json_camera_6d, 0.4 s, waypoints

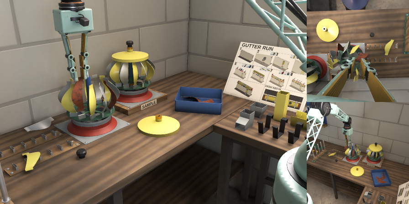R -287 -110 1153, 1 92 38, -80 24 -55, 22. Base. Camera 1371, -1 -92 -38
{"arm": {"position": [-0.287, -0.110, 1.153], "rotation": [0.601, 0.303, -0.740, -0.799, 0.236, -0.553], "gripper": 0.022}, "base": [0.000, 0.000, 0.000]}

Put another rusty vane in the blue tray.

{"arm": {"position": [-0.275, -0.220, 1.116], "rotation": [0.615, 0.313, -0.724, -0.789, 0.238, -0.567], "gripper": 0.011}, "base": [0.000, 0.000, 0.000]}
